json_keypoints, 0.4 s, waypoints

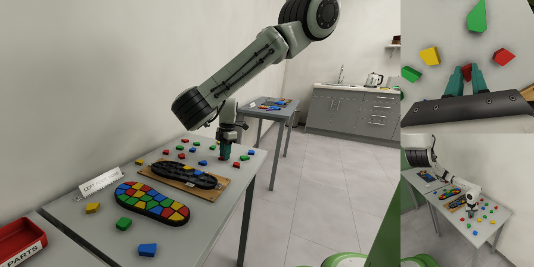R 558 -160 23, 0 0 -100, -74 67 0, 22. Base. Camera 361 640 414, 35 -88 -33, -92 -38 3
{"arm": {"points": [558.4, -160.1, 143.3, 573.9, -174.2, 23.3, 543.0, -146.2, 23.2]}, "base": [0.0, 0.0, 0.000]}

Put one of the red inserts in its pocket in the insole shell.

{"arm": {"points": [580.1, -137.6, 181.0, 586.8, -145.6, 61.0, 573.6, -130.2, 60.9]}, "base": [0.1, 0.0, 0.000]}
